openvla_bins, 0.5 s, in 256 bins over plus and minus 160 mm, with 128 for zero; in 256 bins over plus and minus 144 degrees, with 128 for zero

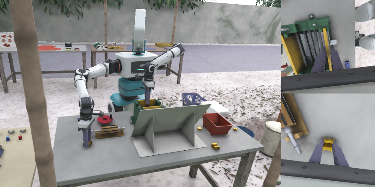R -309 290 1188, -6 93 37, -16 36 -92, 29. L 46 61 1490, -5 93 37, -29 -37 88, 17. Base. Camera 748, 5 -93 -37

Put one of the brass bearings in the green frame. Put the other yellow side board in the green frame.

135 103 124 128 129 128 0 130 107 120 128 128 128 34 128 128 128
